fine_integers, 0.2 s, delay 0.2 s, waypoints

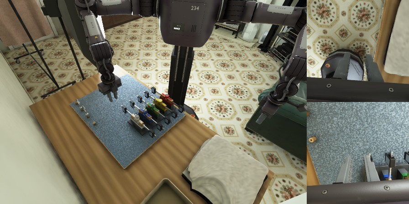R 443 -321 905, -1 0 -100, -85 53 1, 22. L 427 431 928, 0 0 -100, 85 -53 0, 29. Base. Camera 1007 43 1542, -67 -16 -73, -24 97 0
44266,-32148,90470,15241,-27373,-37,2173,42677,43065,92781,27482,15164,15,2908,0,0,0

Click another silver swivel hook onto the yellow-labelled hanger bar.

47602,-41628,90470,15243,-27390,14,2174,42667,43117,92756,27469,15216,-39,2907,96,25,1
